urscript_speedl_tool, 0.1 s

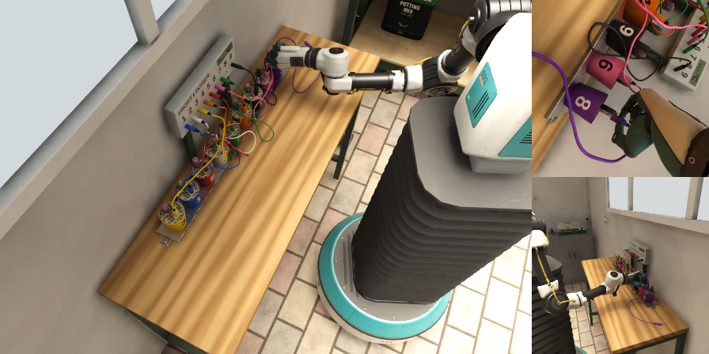R 27 947 1035, -42 23 88, -90 4 -44, 1, tips 18 35 106, 18 57 108, 7 45 62, -10 43 55, -22 42 50. Base. Camera 1064, -1 86 51, 100 1 0

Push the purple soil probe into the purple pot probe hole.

speedl(in_tool([0.040, 0.002, 0.011, 0.00, 0.00, 0.00]), a=5)
rq_move(255)
set_thumb([0.000, 0.000, 0.000])
set_index([0.000, 0.000, 0.000])
set_middle([0.000, 0.000, 0.000])
set_ring([0.000, 0.000, 0.000])
set_little([0.000, 0.000, 0.000])
set_base([0.000, 0.000, 0.00])
